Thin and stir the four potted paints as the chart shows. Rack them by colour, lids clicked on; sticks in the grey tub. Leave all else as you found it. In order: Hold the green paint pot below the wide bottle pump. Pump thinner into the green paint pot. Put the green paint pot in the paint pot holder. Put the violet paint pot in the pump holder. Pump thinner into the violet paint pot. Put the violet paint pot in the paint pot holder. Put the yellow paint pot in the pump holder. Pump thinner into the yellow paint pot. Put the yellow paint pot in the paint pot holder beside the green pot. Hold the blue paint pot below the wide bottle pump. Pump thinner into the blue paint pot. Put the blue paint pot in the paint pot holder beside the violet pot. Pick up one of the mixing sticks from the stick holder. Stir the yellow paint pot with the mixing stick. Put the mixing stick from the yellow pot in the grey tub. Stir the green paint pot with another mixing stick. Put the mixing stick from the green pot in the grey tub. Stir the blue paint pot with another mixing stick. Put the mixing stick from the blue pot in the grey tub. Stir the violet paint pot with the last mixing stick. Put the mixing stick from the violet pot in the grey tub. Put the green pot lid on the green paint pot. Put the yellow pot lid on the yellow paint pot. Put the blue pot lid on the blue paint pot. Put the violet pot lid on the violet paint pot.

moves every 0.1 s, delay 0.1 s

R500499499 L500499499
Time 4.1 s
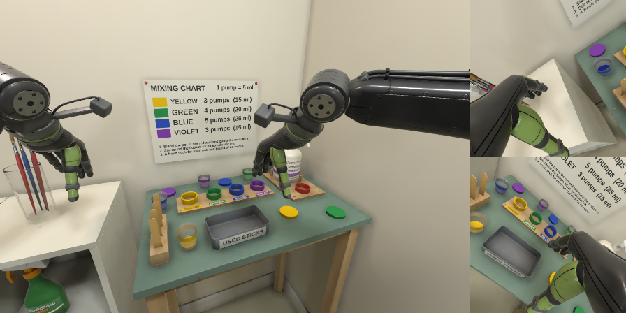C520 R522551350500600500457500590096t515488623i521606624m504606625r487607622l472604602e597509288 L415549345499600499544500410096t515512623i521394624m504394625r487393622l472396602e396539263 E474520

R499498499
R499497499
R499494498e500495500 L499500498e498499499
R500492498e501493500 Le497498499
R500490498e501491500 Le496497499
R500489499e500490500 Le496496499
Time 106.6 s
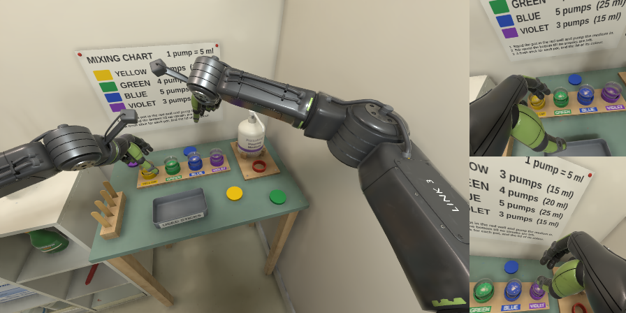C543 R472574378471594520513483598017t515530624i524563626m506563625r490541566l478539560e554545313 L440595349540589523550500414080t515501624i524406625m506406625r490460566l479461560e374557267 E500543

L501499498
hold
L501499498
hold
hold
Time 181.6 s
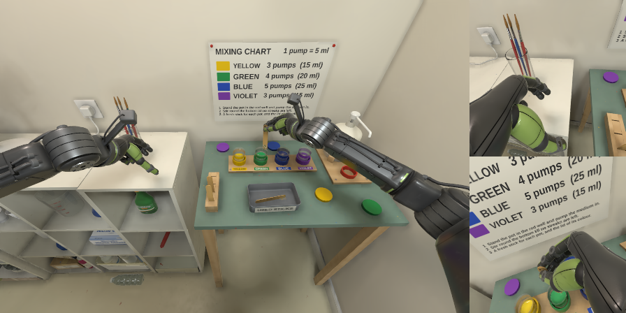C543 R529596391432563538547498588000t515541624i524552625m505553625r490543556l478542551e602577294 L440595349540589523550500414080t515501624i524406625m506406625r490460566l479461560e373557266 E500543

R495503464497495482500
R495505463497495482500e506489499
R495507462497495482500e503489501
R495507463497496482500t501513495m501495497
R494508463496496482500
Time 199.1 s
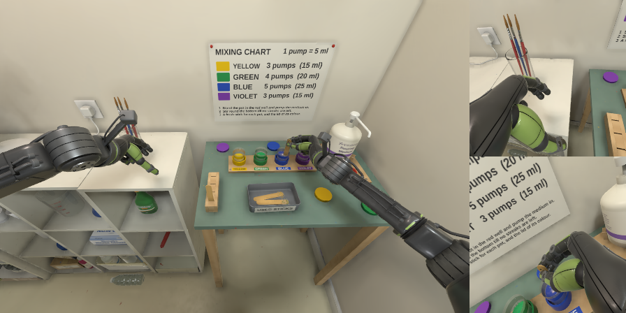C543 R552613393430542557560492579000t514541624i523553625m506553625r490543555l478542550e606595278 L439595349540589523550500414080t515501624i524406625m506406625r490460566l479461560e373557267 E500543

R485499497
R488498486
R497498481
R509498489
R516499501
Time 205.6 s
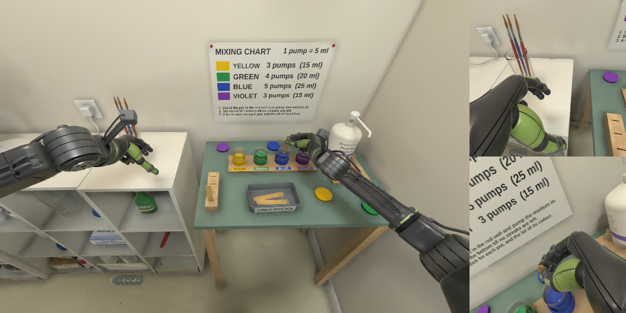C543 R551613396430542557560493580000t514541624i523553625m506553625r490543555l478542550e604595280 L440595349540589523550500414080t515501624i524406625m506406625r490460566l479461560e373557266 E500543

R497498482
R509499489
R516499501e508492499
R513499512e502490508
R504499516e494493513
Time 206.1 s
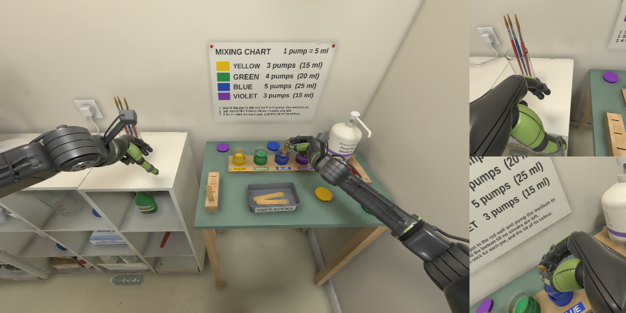C543 R551613391430542557560492579000t514541624i523553625m506553625r490543555l478542550e606596277 L440595349540589523550500414080t515501624i524406625m506406625r490460566l479461560e373557267 E500543

R491499509e490501510
R484499497e492506503
R488499486e499508495
R497498481e505505489
R509499489e508499492
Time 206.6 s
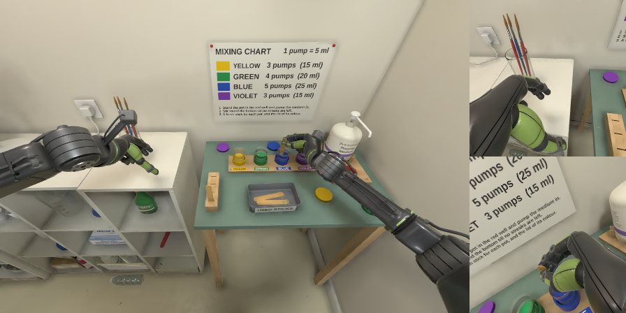C543 R548613393430543557560492580000t514541624i523553625m506553625r490543555l478542550e604596279 L440595349540589523550500414080t515501624i524406625m506406625r490460566l479461560e373557266 E500543

R516498501
R513499512
R504499516
R491499509
R485498498t502513495m499491495
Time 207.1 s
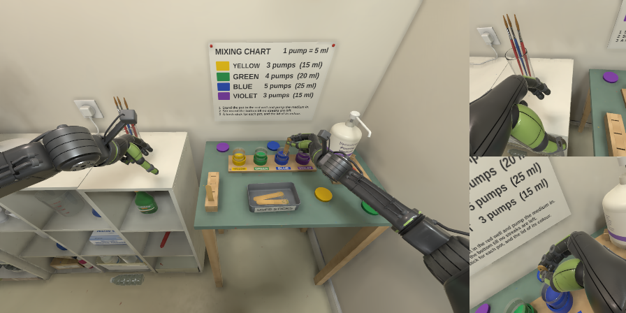C543 R552613395430542557560492580000t514541624i523553625m506553625r490543555l478542550e605594279 L439595349540589523550500414080t515501624i524406625m506406625r490460566l479461560e373557267 E500543

R492493492
R504487491
R508477496
R505470500
R502478501e506485506
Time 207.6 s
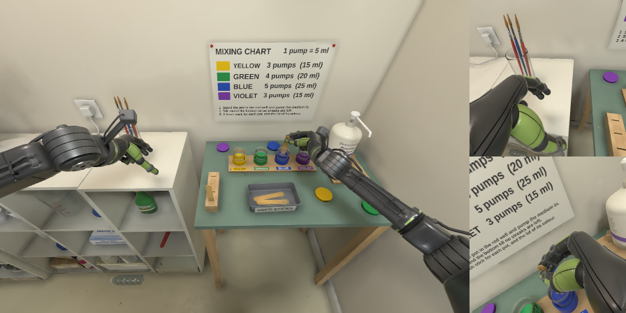C543 R550608393430542557560492579000t514541624i523553625m506552625r490543555l478542550e606593279 L440594349540589523550500414080t515501624i524406625m506406625r490460566l479461560e373557267 E500543

R500491500
hold
hold
hold
hold
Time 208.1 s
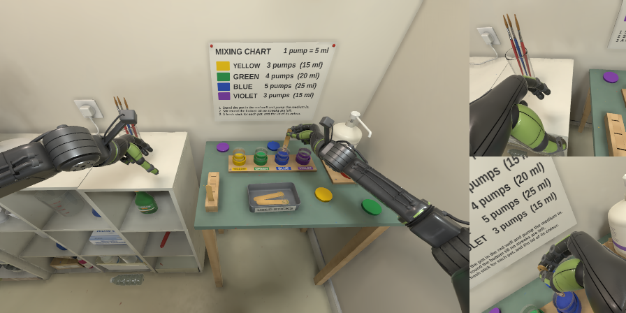C543 R551603394430543557560492579000t514541624i523553625m506552625r490543555l478542550e608590280 L440595349540589523550500414080t515501624i524406625m506406625r490460566l479461560e373557267 E500543

R501490500
R502483502
R502486501
hold
hold
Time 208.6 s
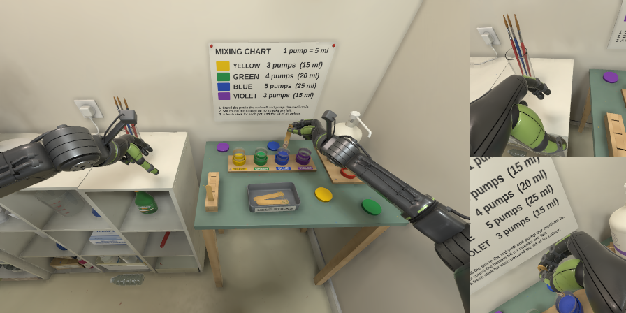C543 R551598395430543557560492579000t514541624i523553625m506552625r490543555l478542550e609587281 L440595349540589523550500414080t515501624i524406625m506406625r490460566l479461560e373557267 E500543

hold
hold
hold
hold
hold
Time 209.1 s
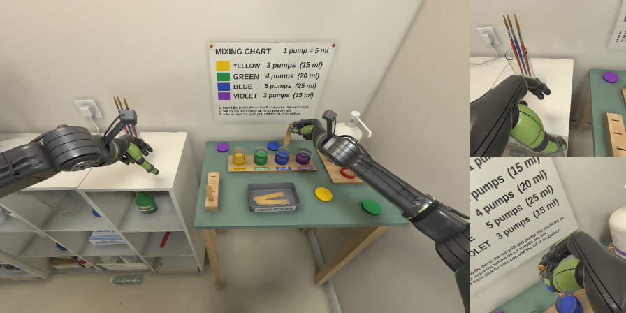C543 R551598395430543557560492579000t514541624i523553625m506552625r490543555l478542550e609587281 L440595349540589523550500414080t515501624i524406625m506406625r490460566l479461560e373557267 E500543

hold
hold
hold
hold
R500495499500500498500
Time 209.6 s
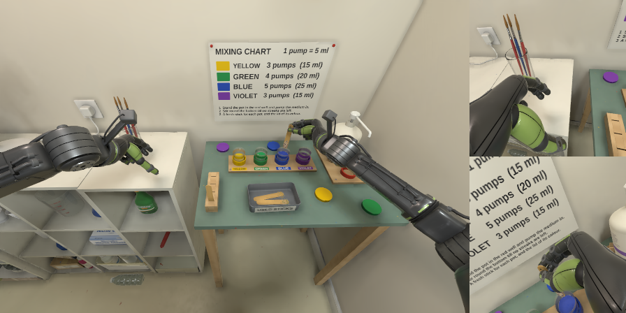C543 R551598395430543557560492579000t514541624i523553625m506552625r490543555l478542550e609587281 L440595349540589523550500414080t515501624i524406625m506406625r490460566l479461560e373557267 E500543

R499491497499499495500
R497488493498498492500
R494488488496497489500
R491492481495496486500
R489497475495496483500
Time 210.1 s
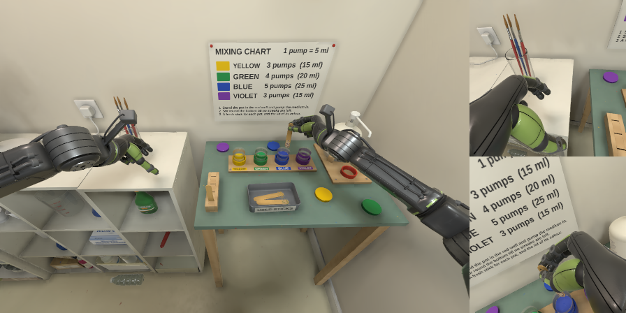C543 R550595392434552554557488581000t514541624i523553625m506552625r490543555l478542550e611582282 L440595349540589523550500414080t515501624i524406625m506406625r490460566l479461560e373557267 E500543

R488503471495495483500e506486500
R486506470494495483500
R486508468494496483500
R484510467494496483500
R484512468495495483500
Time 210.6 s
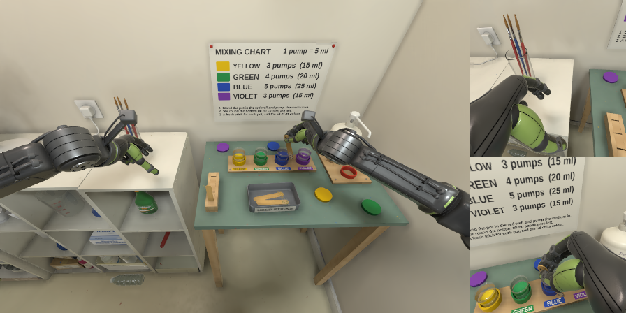C543 R544598377450575543546480587000t515541624i523553625m506552625r490543555l478542550e614576282 L440595349540589523550500414080t515501624i524406625m506406625r490460566l479461560e373557267 E500543

R483513469495495483500
R482514470494496483500e491498512
R481515471494496483500e487499515
R479517473494495483500e483502517
R478519475494495484500e477504519
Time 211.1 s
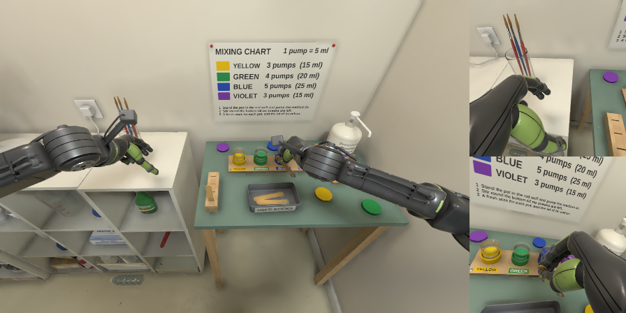C543 R536606360474591532532477592000t515541624i523553625m506552625r490543555l478542550e610576287 L440595349540589523550500414080t515501624i524406625m506406625r490460566l479461560e373557267 E500543

R477521479494496484500
R477524482494496483500
R479527485495496483500
R483529488495496483500
R488528492495496485500
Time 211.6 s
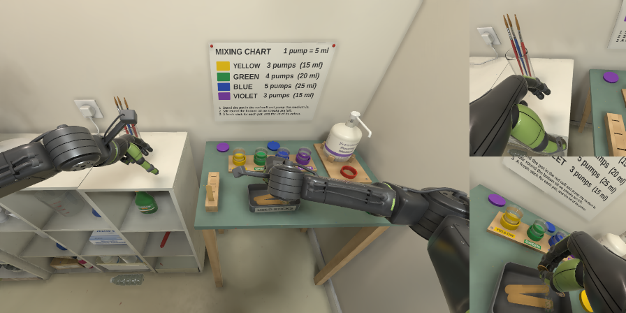C543 R525619349501598522517478596000t515541624i523553625m506552625r490543555l478542550e596580297 L440595349540589523550500414080t515501624i524406625m506406625r490460566l479461560e373557267 E500543

R493526494495496487500e479504509
R497520496497498490500
R499512498498499494500t503514495m499492496
R500506499
hold
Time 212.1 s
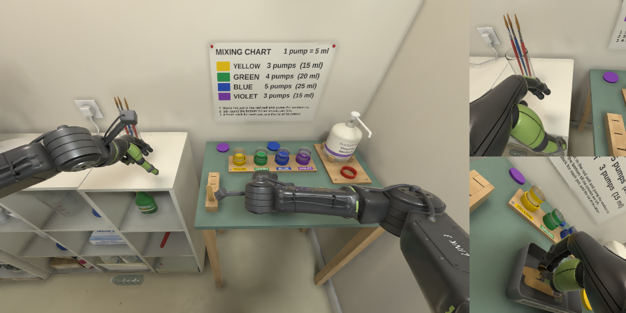C543 R522631347522596516508482598000t515541624i523553625m506552625r490543555l478542550e586583301 L440595349540589523550500414080t515501624i524406625m506406625r490460566l479461560e373557267 E500543

R501499499
hold
hold
hold
R501498499t502510496i499495498m500494497
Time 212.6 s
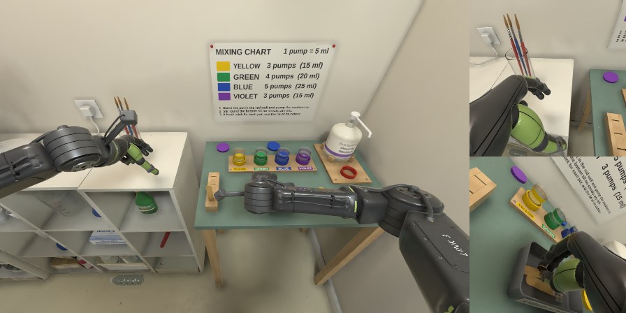C543 R522632347522596515508483598000t515541624i523553625m506552625r490543555l478542550e586583301 L440595349540589523550500414080t515501624i524406625m506406625r490460566l479461560e373557267 E500543

R501497499t501504499i500498499m500498499
R501496499t500499500i500501500m500501500
R501494499t500497500i500503500m500503500
R501489499t500495500i500505500m500505500
R501484499t500491500i500509500m500510500r500498504l500498504
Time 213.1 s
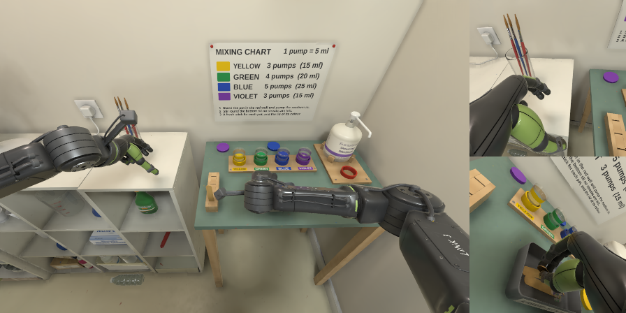C543 R522630347522596515508483598001t515539624i524555625m506554625r490543555l478542550e586582301 L440595349540589523550500414080t515501624i524406625m506406625r490460566l479461560e373557267 E500543

R499486499500499502500t500493500i500507500m500508500l500499503
R497492499500499504500r500498507l501498505
R494494498499499509500m500501500r500500504l501499502
R492493497499498513500r500500502l500500502
R490491497499498516500r500500502l500500502e513500494
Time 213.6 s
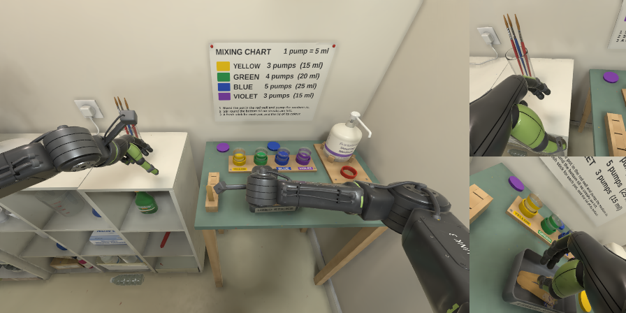C543 R520625347515598515508484598017t515531624i524563625m506563625r490541562l478540556e588581301 L440595349540589523550500414080t515501624i524406625m506406625r490460566l479461560e373557267 E500543

R488490497499498518500
R487490497499497519500r500500502
R487490496499497519500r500500502l501500502
R488491497499497519500
R487491497499497519500
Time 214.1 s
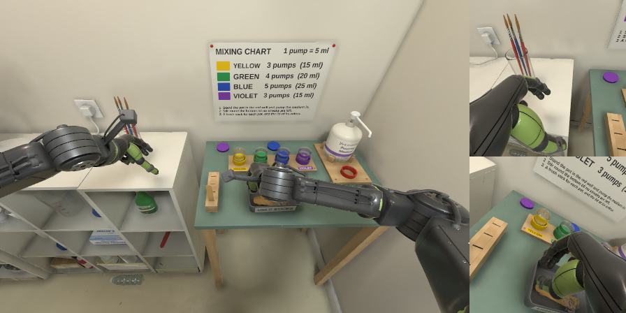C543 R512620345483598512508489599017t515531624i524563625m506563625r490541565l478539558e594583297 L440595349540589523550500414080t515501624i524406625m506406625r490460566l479461560e373557267 E500543

R488491497499498519500r500499501
R487491496498498519500
R487492497499497518500e509506490
R487492497499497518500e508506490
R488492497499497519500e506508489
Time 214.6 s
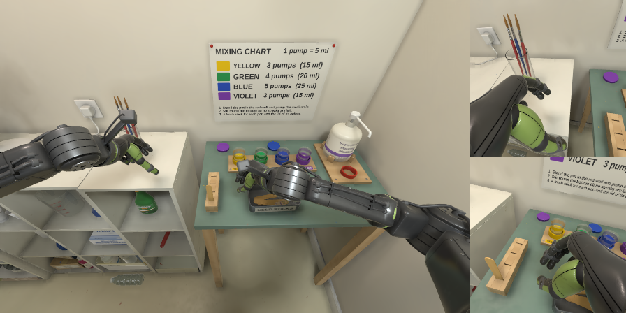C543 R503616344450586508505494600017t515531624i524563625m506563625r490540566l479540559e599587291 L440595349540589523550500414080t515501624i524406625m506406625r490460566l479461560e373557267 E500543

R487492497499498519500
R487492497499498519500
R487492497499497519500
R488493497499497517500
R489494497499498515500
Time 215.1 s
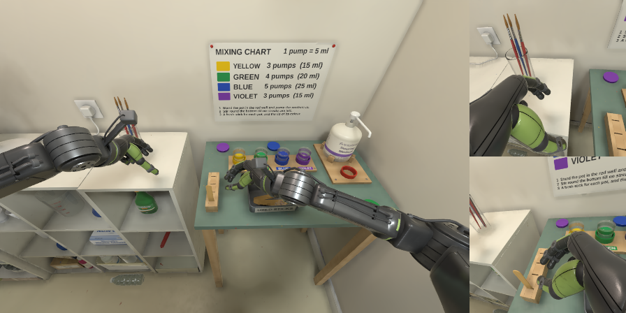C543 R495611342423564503502498600017t515531624i524563625m506563625r490540566l479540559e601593285 L440595349540589523550500414080t515501624i524406625m506406625r490460566l479461560e373557267 E500543

R492496498499499511500
R496497498499499507500
hold
R500499499
hold
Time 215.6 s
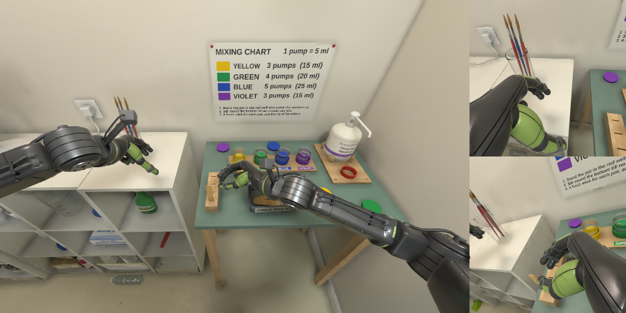C543 R490609342413550499499500600017t515531624i524563625m506563625r490540566l479540559e600597283 L440595349540589523550500414080t515501624i524406625m506406625r490460566l479461560e373557267 E500543

hold
R496503497
R490508495
R484512496
R482514498
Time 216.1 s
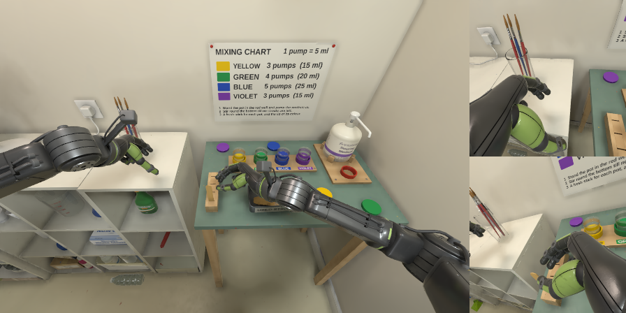C543 R488611341413550499499500600017t515531624i524563625m506563625r490540566l479540559e598599282 L440595349540589523550500414080t515501624i524406625m506406625r490460566l479461560e373557267 E500543

R484512499e485511502
R488509499e488508502
R494504499e494504501
Re498501500
R501499498
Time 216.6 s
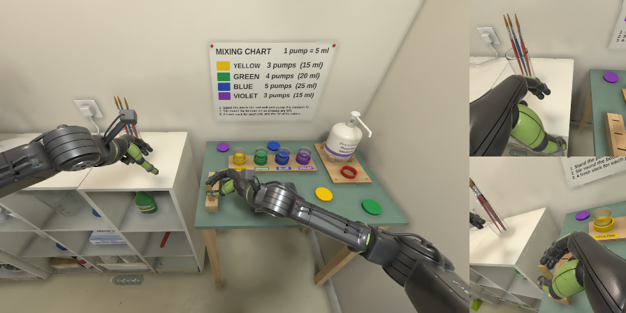C543 R480617340414550499499500600017t515531624i524563625m506563625r490540566l479540559e591604283 L440595349540589523550500414080t515501624i524406625m506406625r490460566l479461560e374557267 E500543

hold
Rt500504500i500497500m500495500
hold
Rt500504500i500497500m500495500
Rt500504500i500496500m500495500
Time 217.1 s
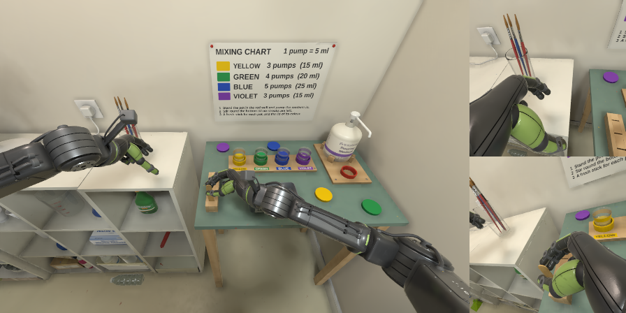C543 R480617340414550499499500600012t515533624i524561625m506560625r490540566l479540559e591604283 L440595349540589523550500414080t515501624i524406625m506406625r490460566l479461560e373557267 E500543

Rm500495500
Rt500504500i500496500m500495500
Rt500504500i500496500m500495500
Rt500504500i500496500
Rt500499500i500496500m500500499
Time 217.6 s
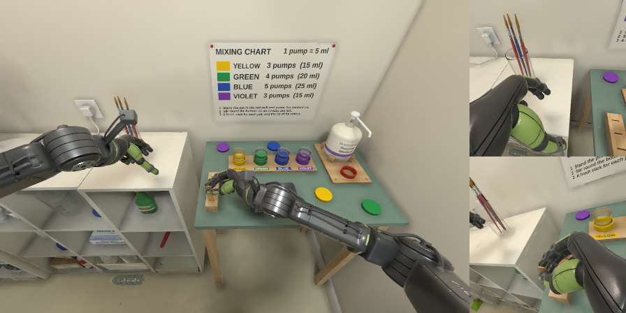C543 R480617340414550499499500600001t515538624i524556625m506553626r490540566l479540559e591604283 L440595349540589523550500414080t515501624i524406625m506406625r490460566l479461560e373557267 E500543

Rt500502499i500499500m500498499
Rt501507498i499499499m499495498r500500499
Rt501513496i499497498m499493497r500500497l500500497
Rt501515495i499495498m499492496
Rm499491496r500500497
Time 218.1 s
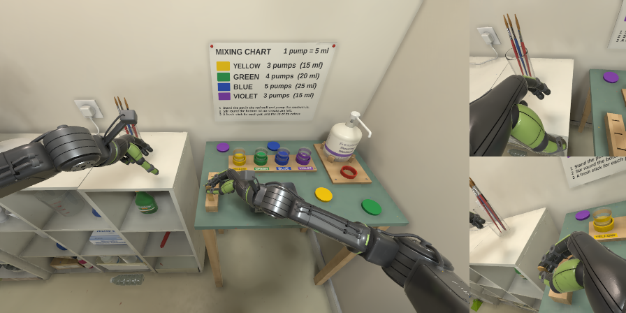C543 R480617340414550499499500600000t515540624i523553625m506552626r490540565l479540558e591604283 L440595349540589523550500414080t515501624i524406625m506406625r490460566l479461560e373557267 E500543

R501498499r500500497l501501498
R501493499l501501498
R501485499r500500497l501501498
R501474499l500500498
R501467499r500501497l500500498e502486512
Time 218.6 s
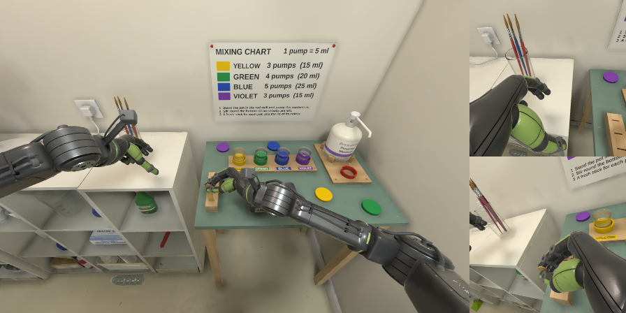C543 R480614340414550499499500600000t515540624i524552625m505552626r490540561l479541554e591603284 L440595349540589523550500414080t515501624i524406625m506406625r490460566l479461560e373557267 E500543

R503471500500502501500e502488510
R507480503500504500500r500501498l500501498
R519483509501506500500
R532483515501509500500
R542486521501511500500r500501499
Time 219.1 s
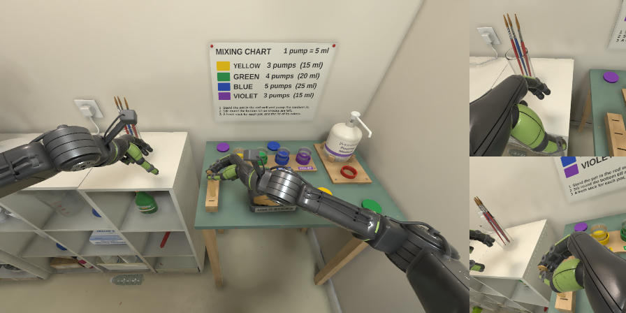C543 R484601343414550504505500600000t515540624i524552625m505551626r490541557l478541552e594598287 L440595349540589523550500414080t515501624i524406625m506406625r490460566l479461560e374557267 E500543

R546489524500511500500
R549493526500511500500e523487490
R548495526501511500500t501513495m500493496r499501499e522487489
R549496526501511500500e519488489
R549496526501511500500e517490489
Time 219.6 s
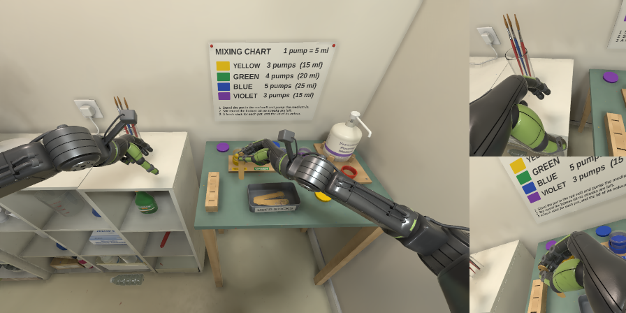C543 R508596357416550522525499597000t515540624i524552625m506551626r490542556l478542551e605592282 L440595349540589523550500414080t515501624i524406625m506406625r490460566l479461560e373557267 E500543

R548496526501511500500e514490491
R547497526500511500500
R548496526500511500500
R548496526501511500500
R548496526501511500500
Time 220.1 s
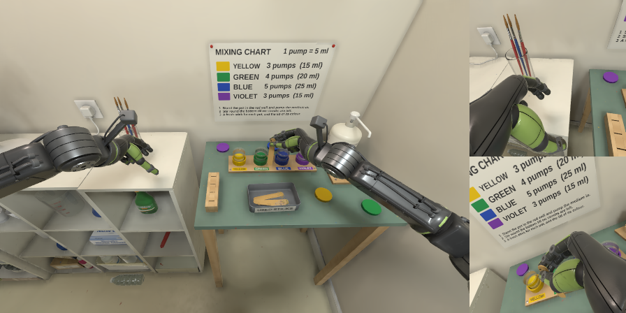C543 R534595372423550539544498590000t515540624i524552625m506551626r489542556l478542551e613587277 L440595349540589523550500414080t515501624i524406625m506406625r490460566l479461560e373557267 E500543

R547497526501511500500e505492499
R548498527501511499500
R547499526500511499500
R544502524500511500500
R537504520501511500500
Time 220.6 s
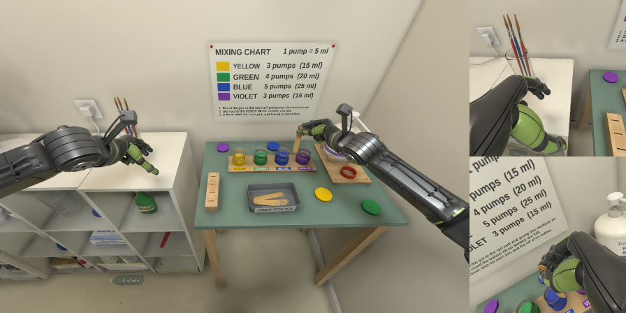C543 R559595388432550554561497579000t515540624i524553625m506551626r489542556l478542551e615583276 L440595349540589523550500414080t515501624i524406625m506406625r490460566l479461560e373557267 E500543

R525507513501508500500
R514508507500505500500i498494497r500501500
R506505502500503500500
hold
hold
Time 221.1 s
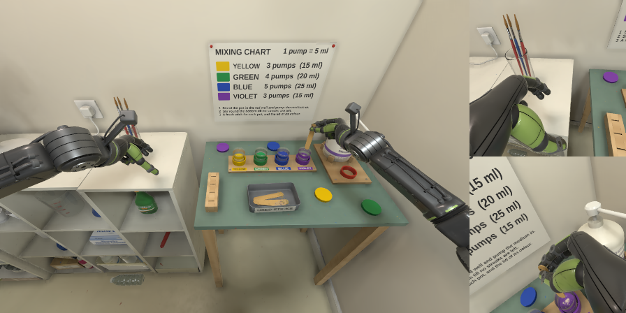C543 R572598395439550562570497571000t515540624i523552624m506551626r490543556l478542551e613585277 L440595349540589523550500414080t515501624i524406625m506406625r490460566l479461560e373557267 E500543

R499499499
R499500499
R500505500502500499500
R500511500503500498500
R499520500504500498500e495513497
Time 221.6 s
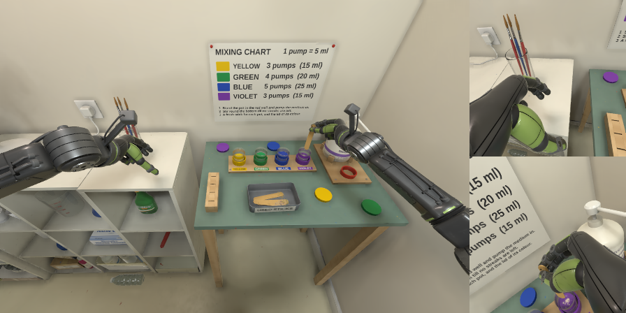C543 R572599395440549563570496571000t515540624i523553624m506551626r490543556l478542551e613586277 L440595349540589523550500414080t515501624i524406625m506406625r490460566l479461560e373557267 E500543

R500527499505501498500e492518496
R499528499
R501522500502500499500
R505513504
R508504507
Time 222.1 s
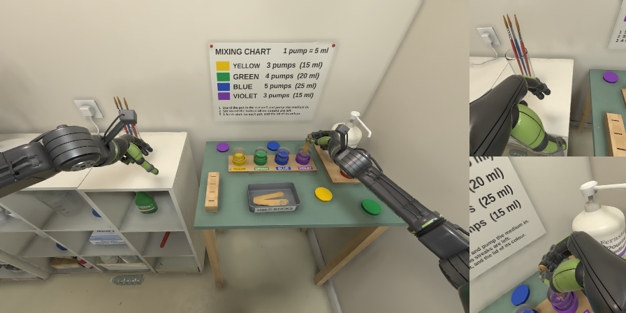C543 R571612396441547566570489571000t515540624i523553624m506551626r490543556l478542551e609594275 L440595349540589523550500414080t515501624i524406625m506406625r490460566l479461560e373557267 E500543

R498499505
R487498498
R486498488
R495498483
R507499488t500512495i499495498
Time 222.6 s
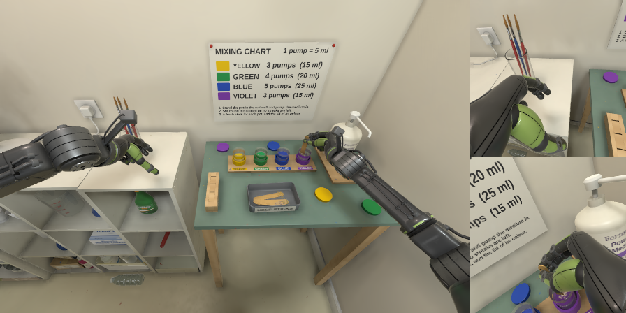C543 R569613396441547566570489571000t515540624i523553624m506551626r490543556l478542551e608596275 L440595349540589523550500414080t515501624i524406625m506406625r490460566l479461560e373557266 E500543

R516499498
R514499509
R506499516
R493499510
R485499500e494503505
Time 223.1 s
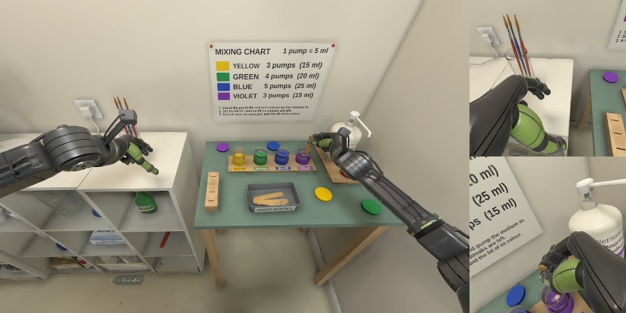C543 R573613397441547566570489571000t515540624i523553624m506551625r490543556l478542551e609594275 L439595349540589523550500414080t515501624i524406625m506406625r490460566l479461560e373557267 E500543

R486498488
R494498482
R507499487
R516499498
R514499510
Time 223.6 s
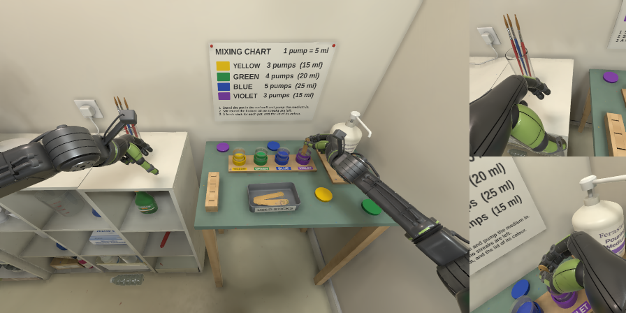C543 R570613393441547566570489570000t515540624i523553624m506551625r490543556l478542551e610596273 L440595349540589523550500414080t515501624i524406625m506406625r490460566l479461560e373557267 E500543

R505499516
R493499511
R485499499
R486498487
R494498482
